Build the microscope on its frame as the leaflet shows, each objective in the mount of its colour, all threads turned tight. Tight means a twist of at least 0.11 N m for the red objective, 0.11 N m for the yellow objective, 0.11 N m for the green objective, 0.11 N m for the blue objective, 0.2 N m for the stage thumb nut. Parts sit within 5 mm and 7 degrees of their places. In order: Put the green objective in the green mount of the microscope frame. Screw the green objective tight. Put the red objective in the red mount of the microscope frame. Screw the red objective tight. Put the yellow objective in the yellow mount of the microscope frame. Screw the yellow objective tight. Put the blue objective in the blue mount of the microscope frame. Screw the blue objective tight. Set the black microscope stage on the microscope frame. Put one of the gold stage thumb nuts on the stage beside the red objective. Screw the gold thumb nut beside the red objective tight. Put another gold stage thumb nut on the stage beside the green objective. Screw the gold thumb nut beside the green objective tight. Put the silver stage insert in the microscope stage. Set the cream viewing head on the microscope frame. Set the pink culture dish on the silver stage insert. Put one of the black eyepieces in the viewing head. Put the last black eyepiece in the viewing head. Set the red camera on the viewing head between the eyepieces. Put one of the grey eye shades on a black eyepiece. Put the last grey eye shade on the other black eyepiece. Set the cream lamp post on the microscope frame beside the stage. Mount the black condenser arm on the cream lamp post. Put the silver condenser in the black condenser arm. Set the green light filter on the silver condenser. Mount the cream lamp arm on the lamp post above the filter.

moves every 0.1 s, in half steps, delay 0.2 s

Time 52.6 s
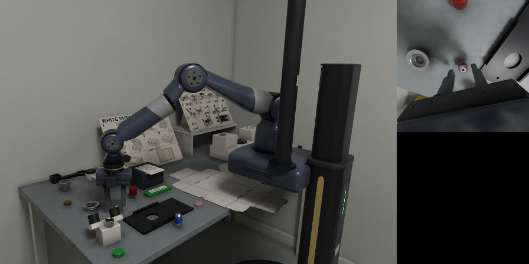C513 R428620466500600500600500505042e490509489

hold
R501498501
R501498501500500500495
hold
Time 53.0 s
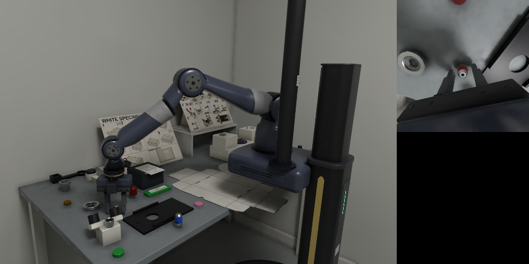C513 R428623466500600500600500505042e490511489

R501498501500500500495
R501498501500500500495
R503498500500500500495
R503498500500500500495
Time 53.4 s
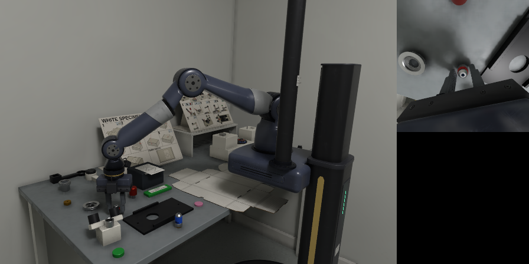C513 R428623467501600500600499505032e490511489

R501498499499500501495
R500498500499500501495
R501498501500500500495
hold
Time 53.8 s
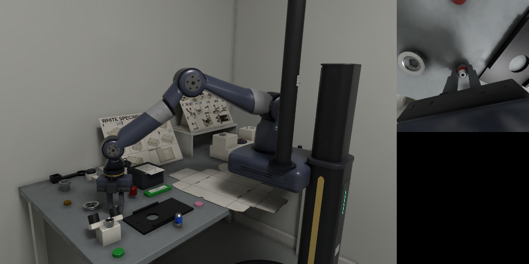C513 R428623466500600500600500505024e490511489

R503498500500500500495
hold
R501498501500500500504
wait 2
R504474504500496500500
R511448512500488500500
R527434535500478500500
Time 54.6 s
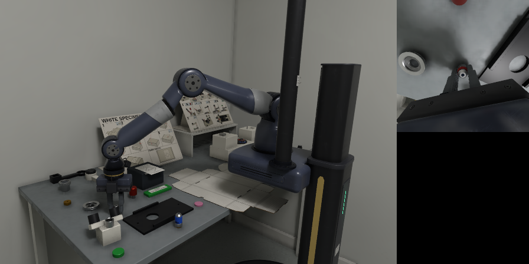C513 R428622467501600500600499506024e490509489

R545436561500470500500
R555440577500464500500
R559448582500464500500
R560456583501464499500
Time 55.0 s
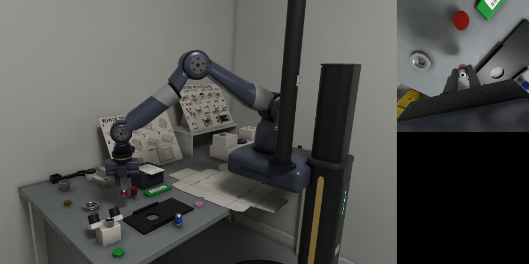C513 R436608478500600500596500527024e496491496

R561458585501464499500
R563460586501464499500
R563464586500464500500
R563468586500462500500
